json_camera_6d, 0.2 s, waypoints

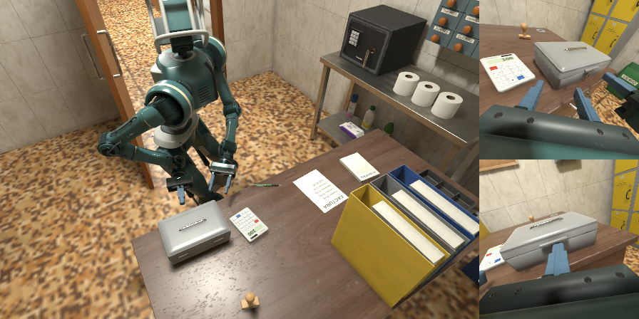R -242 177 1212, 22 76 -61, -97 18 -13, 0. L -92 131 1244, -20 90 -40, -97 -14 18, 60. Camera 1778, -3 -70 -71
{"right": {"position": [-0.242, 0.177, 1.212], "rotation": [-0.005, -0.621, -0.784, -0.975, 0.178, -0.134], "gripper": 0.000}, "left": {"position": [-0.092, 0.131, 1.244], "rotation": [-0.107, -0.423, -0.900, -0.974, -0.138, 0.181], "gripper": 0.060}}

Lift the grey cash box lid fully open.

{"right": {"position": [-0.242, 0.188, 1.212], "rotation": [-0.004, -0.621, -0.784, -0.975, 0.177, -0.135], "gripper": 0.000}, "left": {"position": [-0.097, 0.156, 1.239], "rotation": [-0.119, -0.414, -0.903, -0.970, -0.147, 0.195], "gripper": 0.060}}
